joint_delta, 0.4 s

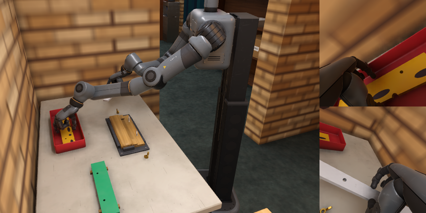R joints 24 23 -52 105 -6 -95 83, 540 -72 100, 4 0 -100, 90 -44 4, 12, tips 17 27 108, 26 65 109, 6 45 63, -14 43 56. L joints 48 8 -28 34 -7 -55 69, 752 214 24, 3 3 -100, -84 -54 -4, 39, tips 16 -8 124, 27 -83 125, 6 -44 68, -13 -41 61. Torso joints 771. Base. Camera 311 1267 696, -2 -89 -46, -100 2 0

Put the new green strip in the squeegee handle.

R500500500501500499500488t502515493i499486493m500500500r500500500 L494504506523500485492499t500499500i500499500m500501506r500501505
